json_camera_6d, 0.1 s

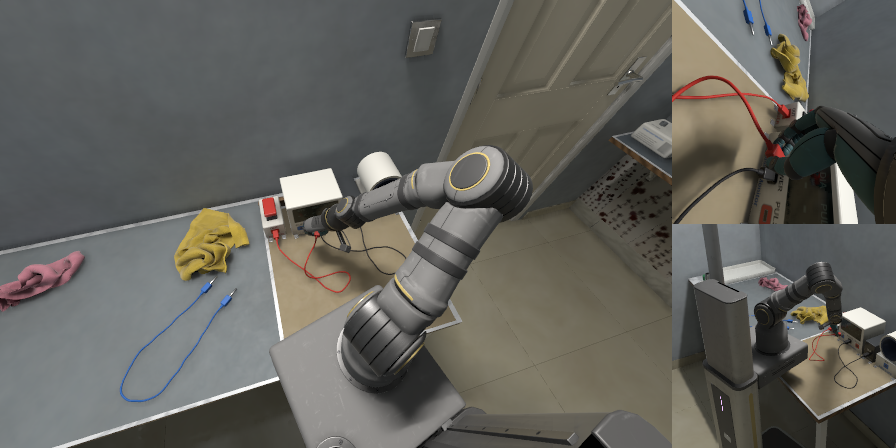R -58 27 818, 5 29 96, -99 -11 8, 13, tips 13 26 104, 18 51 105, 3 51 105. Base. Head -30 54. Camera 777, 0 -58 -81
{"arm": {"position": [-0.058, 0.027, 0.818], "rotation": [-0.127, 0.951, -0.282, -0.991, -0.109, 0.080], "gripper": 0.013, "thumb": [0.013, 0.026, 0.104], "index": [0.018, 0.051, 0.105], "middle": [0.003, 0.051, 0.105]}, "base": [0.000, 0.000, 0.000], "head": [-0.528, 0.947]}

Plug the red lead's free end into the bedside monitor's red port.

{"arm": {"position": [-0.015, 0.027, 0.840], "rotation": [0.152, 0.948, -0.279, -0.987, 0.131, -0.093], "gripper": 0.000, "thumb": [0.015, 0.044, 0.098], "index": [0.017, 0.039, 0.101], "middle": [0.003, 0.045, 0.103]}, "base": [0.000, 0.000, 0.000], "head": [-0.526, 0.947]}
